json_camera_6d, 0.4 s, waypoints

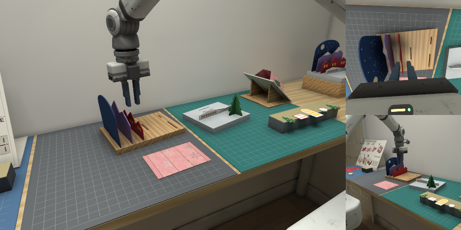R -122 -42 710, 5 92 40, 85 -25 46, 18. Camera 357, -5 -91 -40
{"arm": {"position": [-0.122, -0.042, 0.710], "rotation": [-0.519, -0.319, 0.793, 0.853, -0.246, 0.460], "gripper": 0.018}}

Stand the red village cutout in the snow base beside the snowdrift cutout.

{"arm": {"position": [-0.130, -0.033, 0.712], "rotation": [-0.520, -0.322, 0.791, 0.853, -0.243, 0.462], "gripper": 0.018}}
